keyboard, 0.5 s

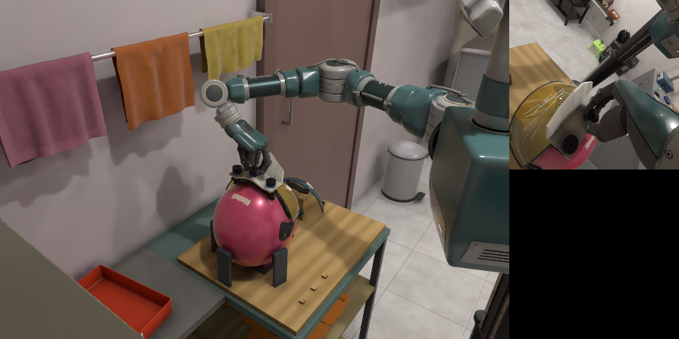R -4 543 958, -1 100 0, 92 1 -40, 19, tips 14 30 124, 24 63 125, 6 66 125, -10 43 56, -22 42 51. Base. Camera 1639, 0 50 87, 100 0 0

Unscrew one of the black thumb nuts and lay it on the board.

> r2 e1 z2 thumb 0 -8 2 index 1 7 2 middle 0 8 2
